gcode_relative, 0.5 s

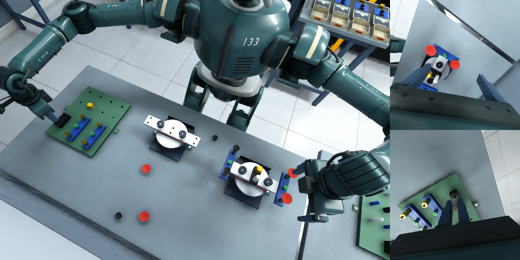R 491 -501 80, -3 -1 -100, -25 -97 2, 13. L 407 346 216, -1 1 -100, 94 33 -1, 110. Base. Camera 629 108 757, -44 -15 -89, -43 90 6

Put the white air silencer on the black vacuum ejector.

T1 G91 G1 X-0.1 Y-0.5 Z-6.3 A0.3 B-0.6 C0.0 S6.4
